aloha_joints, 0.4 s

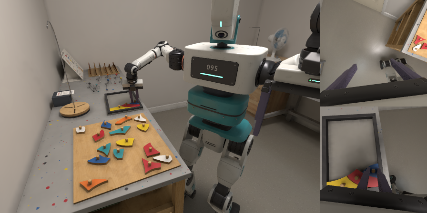R joints 86 132 -104 130 -111 88 137, 94 -560 43, -21 -20 -96, -70 72 0, 26. L joints -22 132 38 100 129 -91 32, 409 318 310, 0 0 -100, 0 -100 0, 128. Torso joints 336. Base. Camera 850 295 573, -69 -57 -46, -63 78 -2
[-0.391, 2.298, 0.660, 1.749, 2.248, -1.582, 0.564, 1.00, 1.498, 2.297, -1.810, 2.275, -1.934, 1.533, 2.392, 0.21, 0.336, 0.000, 0.000, 0.000]

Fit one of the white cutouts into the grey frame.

[-0.391, 2.297, 0.660, 1.749, 2.248, -1.582, 0.564, 1.00, 1.494, 2.307, -1.766, 2.283, -1.905, 1.561, 2.379, 0.21, 0.336, 0.000, 0.000, 0.000]
